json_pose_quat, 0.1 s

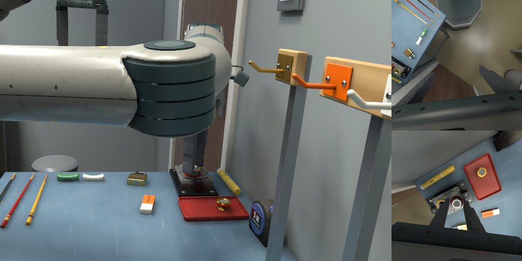R 547 -486 58, 0 0 -100, -99 -16 0, 40. L 564 -109 247, 0 0 -100, 0 100 0, 128. Camera -106 -894 340, 82 51 -26, 55 -83 8
{"right": {"position": [0.547, -0.486, 0.058], "rotation": [0.001, 0.762, -0.648, -0.002], "gripper": 0.040}, "left": {"position": [0.564, -0.109, 0.247], "rotation": [0.001, 0.000, -1.000, -0.001], "gripper": 0.128}}

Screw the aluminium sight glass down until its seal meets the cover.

{"right": {"position": [0.546, -0.485, 0.057], "rotation": [-0.003, 0.925, -0.380, -0.002]}}
